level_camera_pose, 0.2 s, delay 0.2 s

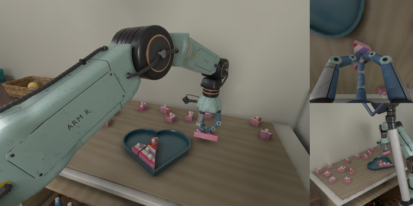R 212 383 617, 0 100 1, 75 -1 67, 8, tips 0 -12 143, 11 5 143, -11 6 143. Base. Camera 452, 1 40 92, 100 -2 0
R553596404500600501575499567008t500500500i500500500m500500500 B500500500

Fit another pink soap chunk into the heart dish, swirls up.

R533594390500600501598500518000t500515491i478489485m523488484
